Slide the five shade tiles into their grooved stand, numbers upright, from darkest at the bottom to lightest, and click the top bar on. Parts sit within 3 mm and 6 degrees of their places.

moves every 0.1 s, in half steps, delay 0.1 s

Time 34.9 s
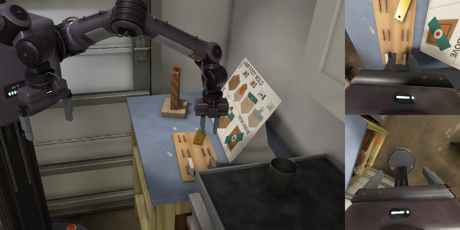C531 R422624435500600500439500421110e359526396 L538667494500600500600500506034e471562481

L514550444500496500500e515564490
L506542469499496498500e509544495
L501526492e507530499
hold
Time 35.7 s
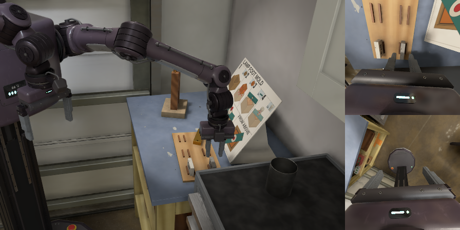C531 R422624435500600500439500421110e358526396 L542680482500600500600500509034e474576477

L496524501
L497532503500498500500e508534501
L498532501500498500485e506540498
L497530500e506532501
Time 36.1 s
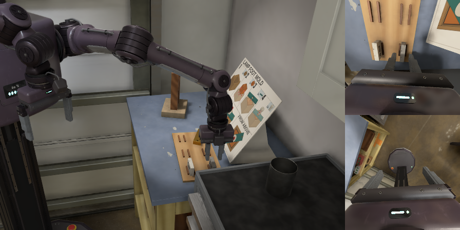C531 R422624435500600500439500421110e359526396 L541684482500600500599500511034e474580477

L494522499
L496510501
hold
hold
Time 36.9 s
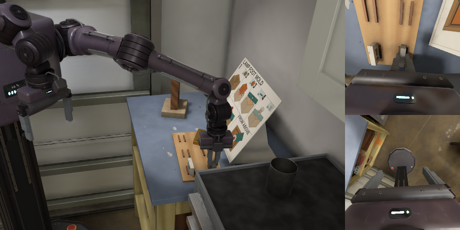C531 R422624435500600500439500421110e359526396 L541690482500600500599500511013e475584477

L497494500
L497480500
L497460503
L493434514
L487416529
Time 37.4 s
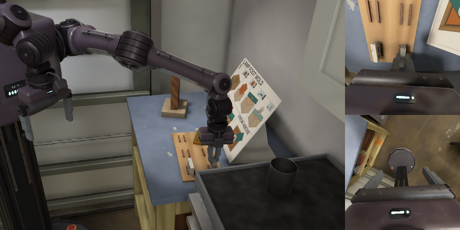C531 R422624435500600500439500421110e359526396 L541684482500600500599500511013e474582476

L481420552500504500500
L473434574500506500500
L471444587500506500500e498468510
L472450591501506502500e503470516
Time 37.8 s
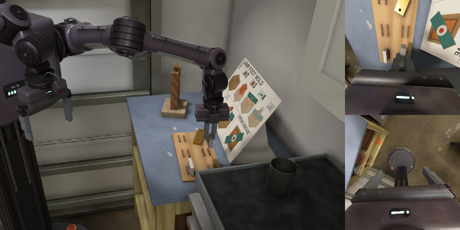C531 R422624435500600500439500421110e359526396 L537668495501600500600499508013e470572475

L473452593501506502500
L470452592500506500500e508468525
L469452591500506500500e507458533
L469452591501506502500e508464535
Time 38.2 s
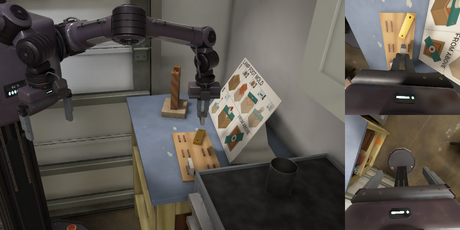C531 R422624435500600500439500421110e359526396 L531657516500600500600500503013e471564478

L472452591501506502500e508460540
L472452591500506500500e507462543
L472452591500506500500e509470542
L470450590500506500500e505462550
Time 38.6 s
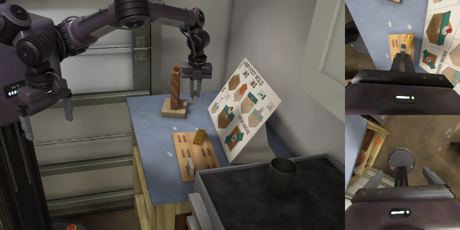C531 R422624435500600500439500421110e359526396 L525647537500600500600500498013e472555487

L470450590500506500500e504464551
L467454592501506502500e508476550
L469460594503506500500e506474557
L470466595502506499500e502472566
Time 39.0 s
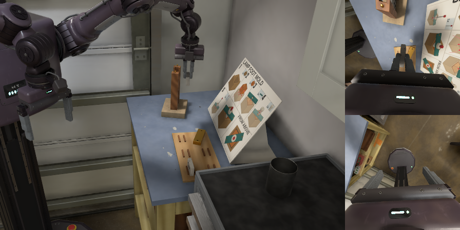C531 R422624435500600500439500421110e359526396 L519637557500600500600500493013e474548499

L470478598500506500500e509488568
L468492599500506500500e518502568
L468502596500506500500
L472506585502506499500
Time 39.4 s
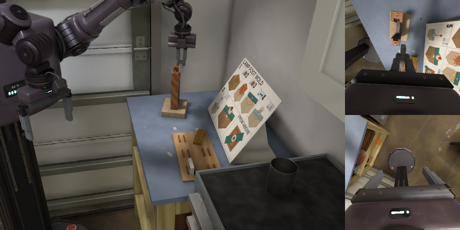C531 R422624435500600500439500421110e359526396 L513633579500600500599500489013e476545514

L478504565
L485500541500502500500
L490498519
hold
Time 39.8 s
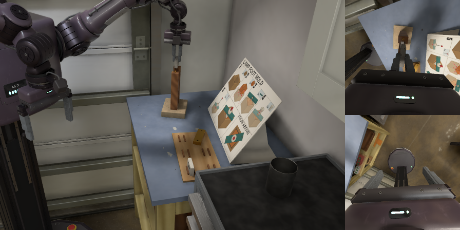C531 R422624435500600500439500421110e359526396 L509635592500600499599500486013e478547525

hold
hold
L497510500
L497522500
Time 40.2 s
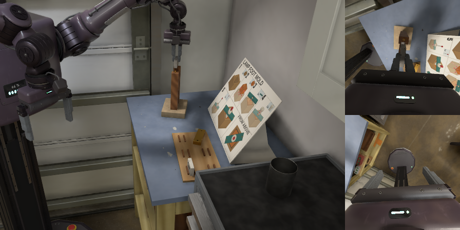C531 R422624435500600500439500421110e359526396 L509635592500600500599500486013e478547526

L497522500
L497518500
L497526500
L496538498
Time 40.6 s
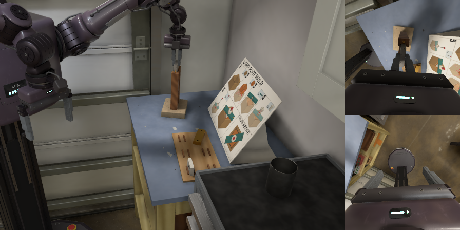C531 R422624435500600500439500421110e359526396 L509640592500600500599500486013e480549526

L496554498
L497564500502500499500
L497556500e512524508
L497540500
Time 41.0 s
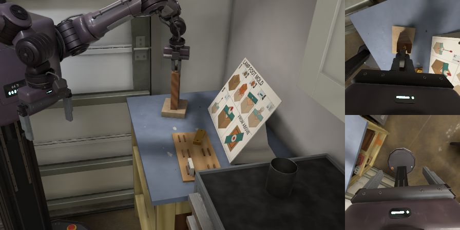C531 R422624435500600500439500421110e359526396 L509653592500600500599500486013e483555527

L496518501
hold
L497496500
hold
L497498500500500500511
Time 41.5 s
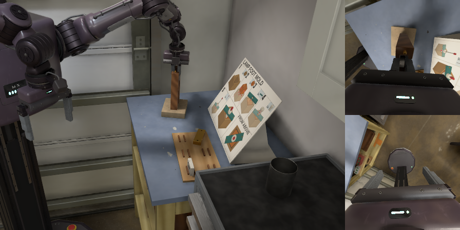C531 R422624435500600500439500421110e358526396 L509657592500600500599500486013e484557528

hold
hold
hold
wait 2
L497494500
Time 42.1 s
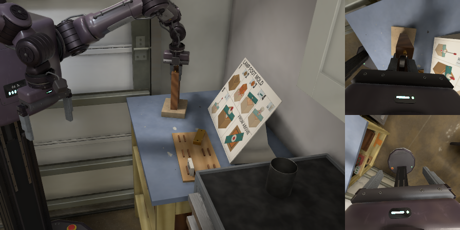C531 R422624435500600500439500421110e359526396 L509657592500600500599500486024e484557528

L497478500
L496458498
L496432498
L497410497500500500510
